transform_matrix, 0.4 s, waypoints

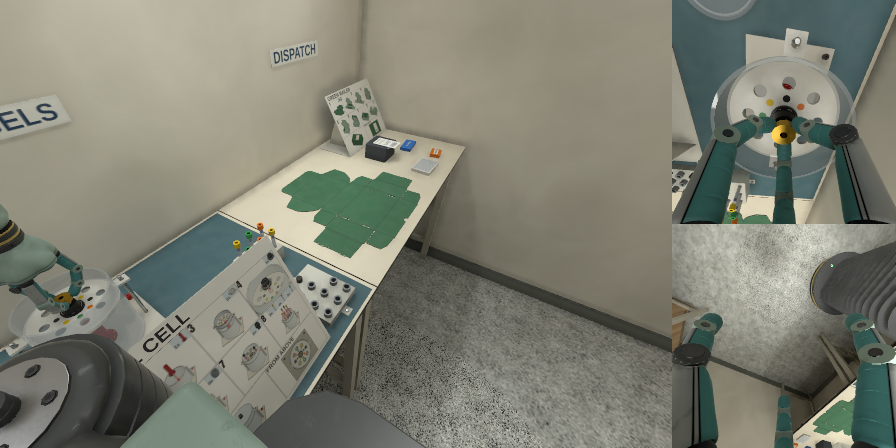R 308 -460 1300, 0 0 -100, 0 100 0, 142, tips 0 -82 147, 71 41 147, -71 41 147. L 73 678 1039, 0 0 -100, -61 79 0, 21, tips 0 18 146, 16 -10 146, -17 -9 146. Base. Head 33 40. Camera 93 46 1505, 64 41 -65, 54 -84 0
right matrix: -1.000 0.001 -0.002 0.308 0.001 1.000 0.000 -0.460 0.002 0.000 -1.000 1.300; gripper: 0.142; thumb: 0.000 -0.082 0.147; index: 0.071 0.041 0.147; middle: -0.071 0.041 0.147
left matrix: -0.793 -0.609 0.002 0.073 -0.609 0.793 -0.002 0.678 -0.001 -0.003 -1.000 1.039; gripper: 0.021; thumb: 0.000 0.018 0.146; index: 0.016 -0.010 0.146; middle: -0.017 -0.009 0.146
base: 0.000 0.000 0.000
head: 0.572 0.700

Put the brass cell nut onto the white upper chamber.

right matrix: -1.000 0.001 -0.002 0.309 0.001 1.000 0.001 -0.460 0.002 0.001 -1.000 1.300
left matrix: -0.931 0.365 -0.002 0.072 0.365 0.931 -0.003 0.678 0.001 -0.003 -1.000 1.038; gripper: 0.007; thumb: 0.000 0.006 0.140; index: 0.000 0.000 0.137; middle: 0.001 -0.002 0.137
